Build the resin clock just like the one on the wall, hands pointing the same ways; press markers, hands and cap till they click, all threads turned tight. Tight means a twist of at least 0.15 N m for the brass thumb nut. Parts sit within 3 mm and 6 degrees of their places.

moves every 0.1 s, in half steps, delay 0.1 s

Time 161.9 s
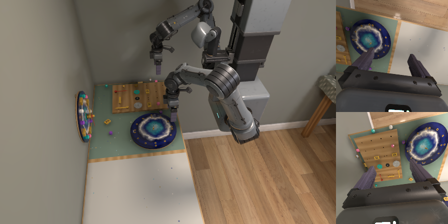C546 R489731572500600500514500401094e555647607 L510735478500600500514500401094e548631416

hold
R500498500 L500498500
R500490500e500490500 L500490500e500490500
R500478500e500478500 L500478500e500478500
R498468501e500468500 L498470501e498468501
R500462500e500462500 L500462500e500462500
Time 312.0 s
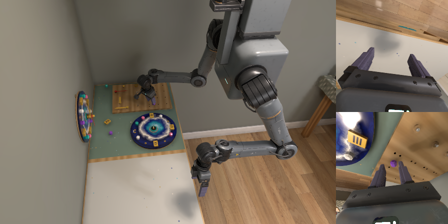C546 R479795564520595523425500567037e553733554 L541770392494598481521482404094e633722416

R504514502
hold
R499500498
hold
hold
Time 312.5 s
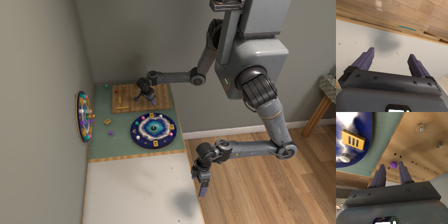C546 R479797565522594525425500567037e552733557 L541770392494598481521482404094e633722416

R499518506502500499500
R500534513505500496500
R501534514e498496527
R503524508e506500515
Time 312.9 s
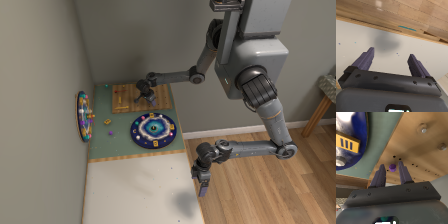C546 R479802567523593527425500567037e551732560 L541770392494598481521482404094e633722416

R505514504e506500505
R501504502
hold
R500500500500502500463
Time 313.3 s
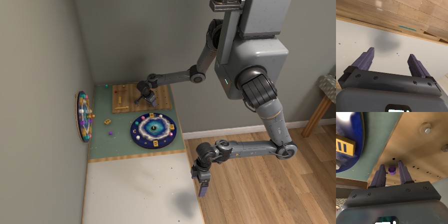C546 R480805567523593527425500567037e551732562 L541770392494598481521482404094e633722416

hold
R500498500500500500500
hold
hold
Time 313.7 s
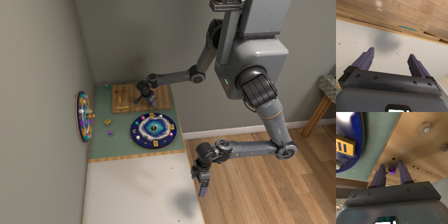C546 R480804567524593527426500567031e551732562 L541770392494598481521482404094e633722416

hold
hold
hold
R500486500
R499468496498500504500
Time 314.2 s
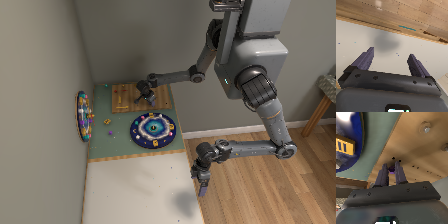C546 R480804567524593527426500567021e551732562 L541770392494598481521482404094e633722416

R506456478484500519500
R516452461472502536500
R523466450466504545500
R522482446463506550500
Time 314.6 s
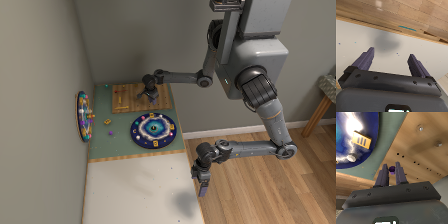C546 R482795561505599512427495568021e563735555 L541770392494598481521482404094e633722416

R522490443462506553500
R525490444462506553500
R526490445461508552500e596476441
R530488443460508553500e600472483
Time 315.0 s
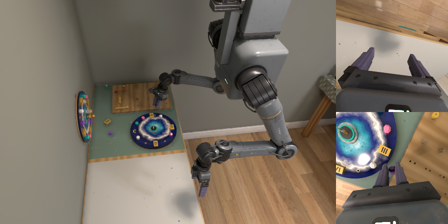C546 R488792548462591482435488575021e591733537 L541770392494598481521482404094e633722416

R535486444458506551500e606466518
R542488443456506551500e599460525
R552488443453508548500e590456520
R562494446452508543500e570462510
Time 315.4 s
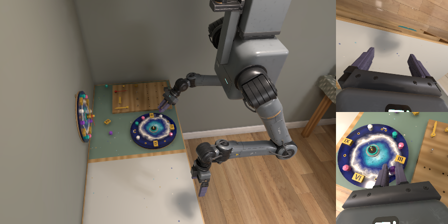C546 R495789537434565463443489581021e608727540 L541770392494598481521482404094e633722416

R556506455458508537500e542474509
R545518466466506528500e517490512
R525524484482504516500e500502510
R506524495
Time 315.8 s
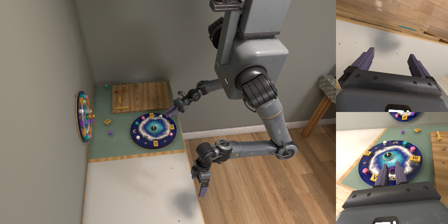C546 R507791528420536452449500586021e618721542 L541770392494598481521482404094e633722416

R499514498
hold
hold
hold
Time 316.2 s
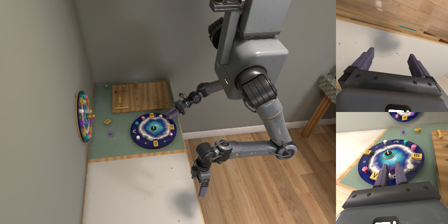C546 R507794528419534452449499586021e617722543 L541770392494598481521482404094e633722416

hold
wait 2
R499510498500488500500
R499522498500478500500
R497526502500478500500
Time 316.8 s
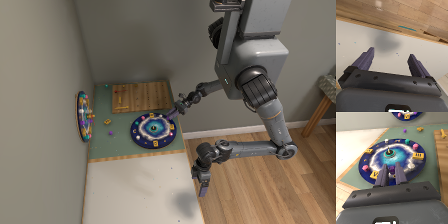C546 R507795528422534448444499583021e616722545 L541770392494598481521482404094e633722416

R500526500500484497500
R500518497502492499500
R502512499500496500500
R500510500
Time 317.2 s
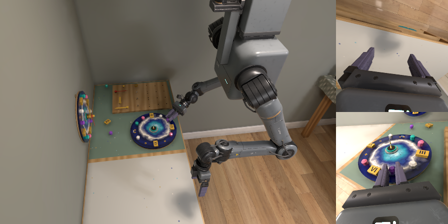C546 R507800528427535441436499577021e611726553 L541770392494598481521482404094e633722416

R502514499
R500510497
hold
hold
